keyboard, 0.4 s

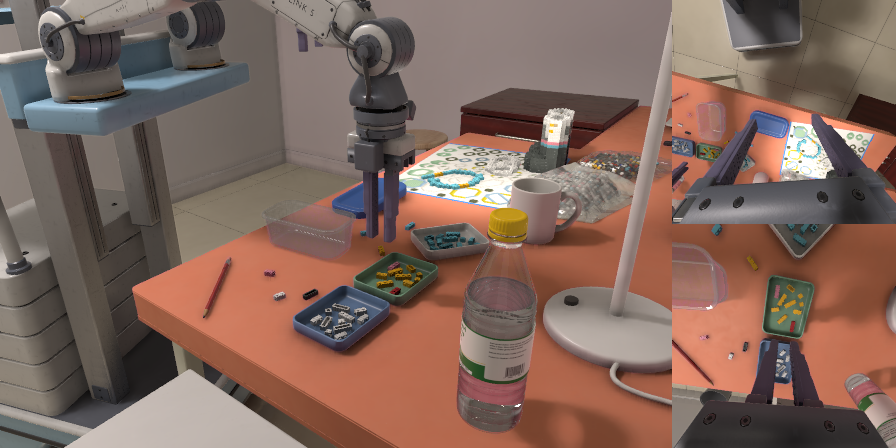R 51 316 672, 0 100 0, 82 0 -57, 16. L -55 112 1161, 0 100 0, 32 0 95, 80. Camera 1173, -1 41 91, 100 4 0

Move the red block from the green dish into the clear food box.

R> d10 f28 s2 e1
